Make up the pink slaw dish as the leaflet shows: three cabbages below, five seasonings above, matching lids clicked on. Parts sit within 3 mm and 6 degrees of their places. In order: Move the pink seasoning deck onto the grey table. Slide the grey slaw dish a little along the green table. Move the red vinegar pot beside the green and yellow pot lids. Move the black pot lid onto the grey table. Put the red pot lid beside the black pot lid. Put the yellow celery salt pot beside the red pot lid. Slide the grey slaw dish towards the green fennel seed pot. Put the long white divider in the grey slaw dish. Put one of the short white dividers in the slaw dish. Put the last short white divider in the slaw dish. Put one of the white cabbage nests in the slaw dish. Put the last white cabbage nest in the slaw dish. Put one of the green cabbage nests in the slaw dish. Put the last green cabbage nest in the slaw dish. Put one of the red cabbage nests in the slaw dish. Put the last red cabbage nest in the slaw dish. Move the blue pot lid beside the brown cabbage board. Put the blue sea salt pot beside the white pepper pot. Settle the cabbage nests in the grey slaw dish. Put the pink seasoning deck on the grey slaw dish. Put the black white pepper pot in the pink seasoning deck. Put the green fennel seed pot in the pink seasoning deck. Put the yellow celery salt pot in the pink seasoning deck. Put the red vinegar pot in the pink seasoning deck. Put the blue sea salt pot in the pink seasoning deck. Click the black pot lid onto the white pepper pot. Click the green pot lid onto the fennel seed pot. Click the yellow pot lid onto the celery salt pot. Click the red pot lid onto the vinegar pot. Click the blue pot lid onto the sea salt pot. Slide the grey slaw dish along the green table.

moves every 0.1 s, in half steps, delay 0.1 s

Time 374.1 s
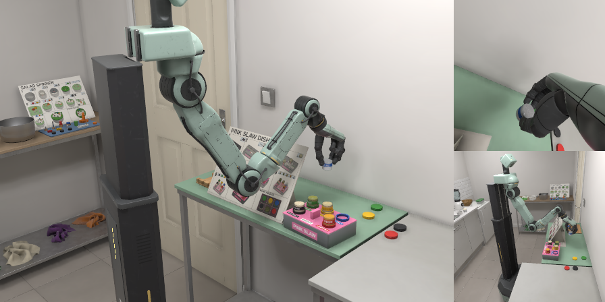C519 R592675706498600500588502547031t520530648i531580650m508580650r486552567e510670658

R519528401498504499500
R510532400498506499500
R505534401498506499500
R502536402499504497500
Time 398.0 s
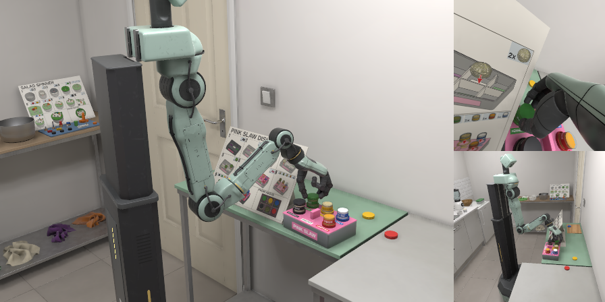C519 R573696681500600500599500514036t520528648i530582650m507583649r486552568e477683640

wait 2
Rt502528492i499485496m500486495r500500499
R500502500t501510498i500495499m500495499r500500499
Rt500499500i500501500m500501500r500500501
Rr500500501
Ri499501500m500501500
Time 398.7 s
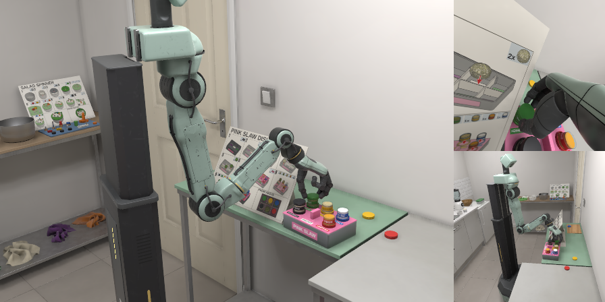C519 R573696681500600500599500514039t520526648i531584650m507584650r486552568e477683640

Rt500500499i499501500
Rt500498500i500503500m500503500
R503498499t500494500i500507500m500507500r500499503
R504480498m501508500r500497507
R511464495500498500500t500497500i500503500m501503500r500497508
R540466484500496500500r500499506
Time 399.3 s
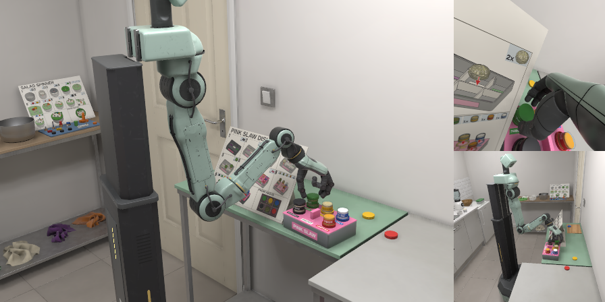C519 R573695681500600500599500514051t520521648i530591650m507591650r486550572e479683640

R571478471500494500500t500501500r500500504
R587496468502492501500r500500503
R592508471502492501500
R592516478
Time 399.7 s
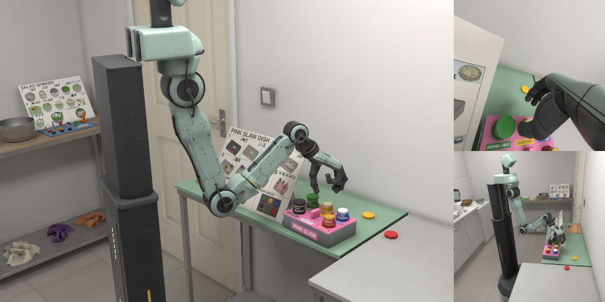C519 R587690676499600501598500519051t520521648i530591650m508591650r486549579e491681642

R593520488501498498500
R592526500499498497500
R591530509
R587532514
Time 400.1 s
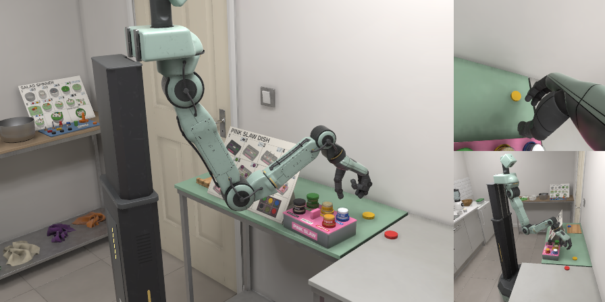C519 R607694672498600501598501522051t520521648i530591650m508591650r486549580e505675643

R581530517499502494500
R563524514
R541516511
R520508506499502497500
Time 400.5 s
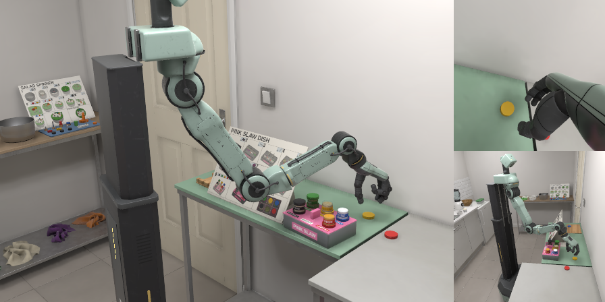C519 R625701675499600500598501521051t520521648i530591650m508591650r486549580e517669646

hold
hold
hold
hold
